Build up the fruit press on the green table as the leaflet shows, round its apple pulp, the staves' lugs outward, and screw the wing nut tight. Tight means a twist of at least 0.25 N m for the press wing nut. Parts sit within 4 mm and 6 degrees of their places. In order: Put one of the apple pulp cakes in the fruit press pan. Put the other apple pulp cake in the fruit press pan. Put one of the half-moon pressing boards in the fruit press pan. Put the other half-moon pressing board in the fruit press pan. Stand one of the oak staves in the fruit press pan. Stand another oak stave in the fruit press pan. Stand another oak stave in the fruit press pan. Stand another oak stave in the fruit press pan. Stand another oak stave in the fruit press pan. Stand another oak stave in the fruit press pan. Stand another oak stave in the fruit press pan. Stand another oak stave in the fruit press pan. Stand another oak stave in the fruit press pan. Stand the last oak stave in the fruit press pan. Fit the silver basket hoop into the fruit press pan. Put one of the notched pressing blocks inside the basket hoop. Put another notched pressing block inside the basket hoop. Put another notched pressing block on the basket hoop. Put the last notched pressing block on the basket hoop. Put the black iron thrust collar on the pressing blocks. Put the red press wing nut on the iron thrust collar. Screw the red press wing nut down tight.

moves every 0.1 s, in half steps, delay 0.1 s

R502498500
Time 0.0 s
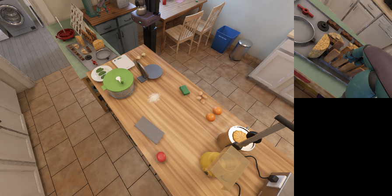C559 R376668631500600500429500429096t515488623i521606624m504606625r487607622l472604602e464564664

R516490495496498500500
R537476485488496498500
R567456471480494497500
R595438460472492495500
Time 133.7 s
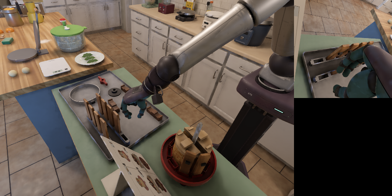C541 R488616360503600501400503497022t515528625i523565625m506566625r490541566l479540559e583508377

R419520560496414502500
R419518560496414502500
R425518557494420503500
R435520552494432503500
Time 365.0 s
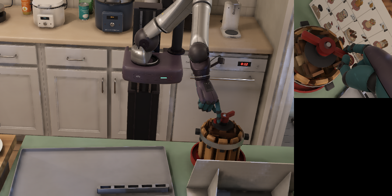C530 R566717603490598518548520415000t532578595i530616619m506540564r490537559l478538555e561622694

Ri495483505
Ri495482506
Ri495482506
Ri495481506
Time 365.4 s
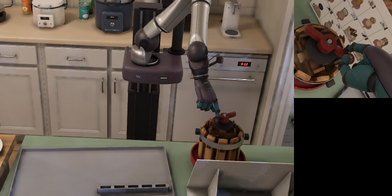C530 R565717604490598518548521415000t532578595i529616618m506540564r490537559l478538555e561621695

Ri495480506
Ri495479507e512510505
Ri495479507e533528510
Ri495478507e553546514
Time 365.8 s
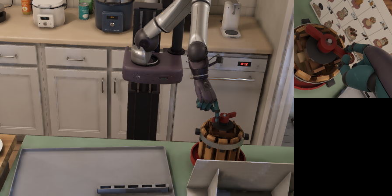C530 R565717604490598518548521415000t532578595i529615619m506540564r490537559l478538555e561621695

Ri495476507e566562517
Ri495475507e570572516
Ri495474507e571582514
Re569588511
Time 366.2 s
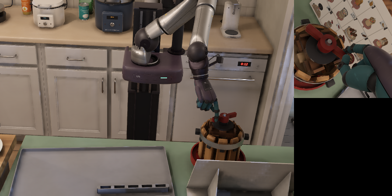C530 R565717604490598518548521414000t532578595i529613620m506540564r490537559l478538555e570629698

Ri495475506e566594508
Re562600504
Re557606498
Ri496475505e553610496
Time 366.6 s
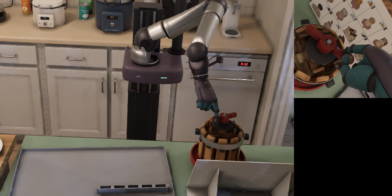C530 R565717604491598518548520414000t532578595i529611621m506540564r490537559l478538555e580643699

R493502507e544606493
R502502496e530580489
R511494488e514546482
R511470488e502510487
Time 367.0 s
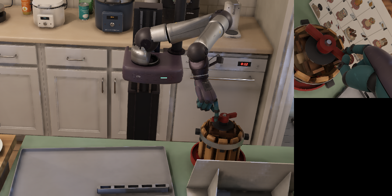C530 R565717603490598518547520414000t532578595i529608622m506540564r490537559l478538555e587658698

R504442496i496481503e495486494
R495424512i498486502e491472508
R484422530i500491501e490468522
R470436556i503515498e492470542
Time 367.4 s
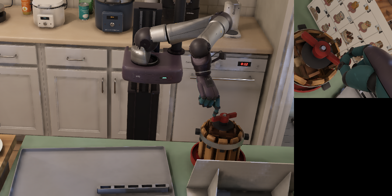C530 R566710602490598518547521414000t532578595i524589626m506540564r490537559l478538555e587658696

R451452581i504520496e492472560
R437462607i503516496e498490574
R428468620i501508497e498498579
R435474611
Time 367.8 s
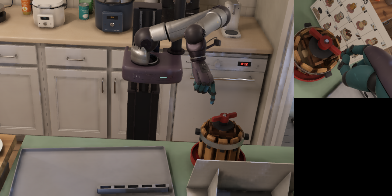C530 R560701613490598518547521414000t532578595i528606623m506540564r490537559l478538555e586653705

R448480589
R467488556
R481494527
hold
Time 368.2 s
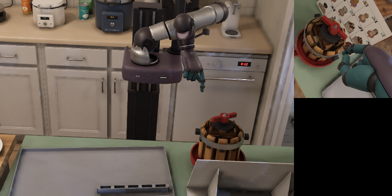C530 R551697629490598518547520414000t532578595i528610621m506540564r490537559l478538555e585653715

hold
hold
hold
hold
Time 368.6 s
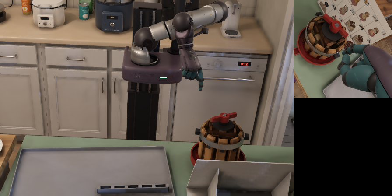C530 R551697630490598518547521414000t532578595i528610621m506540564r490537559l478538555e585653716

hold
hold
hold
hold
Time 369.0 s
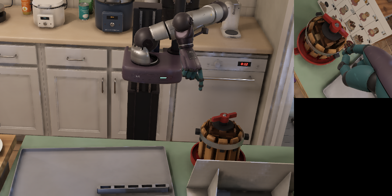C530 R551697630490598519547521414000t532578595i528610621m506540564r490537559l478538555e585653716

hold
hold
hold
hold
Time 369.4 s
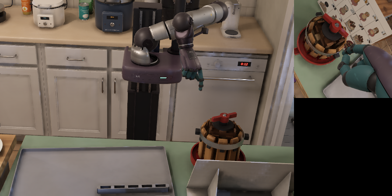C530 R551697630490598519547521414000t532578595i528610621m506540564r490537559l478538555e585653716

done
